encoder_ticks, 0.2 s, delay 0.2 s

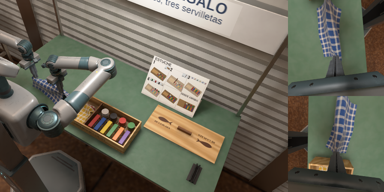R joints 98 9 -96 122 94 -82 24, 400 48 113, 0 0 -100, 100 -3 0, 2. L joints 114 60 -116 140 94 -78 -15, 405 283 114, 0 -1 -100, -100 3 0, 1. Torso joints 694. Base. Camera -308 -882 1390, 59 26 -77, 49 -87 8
3165,2151,961,3441,3122,1114,2326,2,3341,2732,733,3642,3113,1163,1881,1,694,0,0,2048

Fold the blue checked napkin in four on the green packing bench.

3206,2148,991,3412,3181,1099,2340,3,3380,2730,763,3585,3185,1123,1779,3,695,0,0,2048
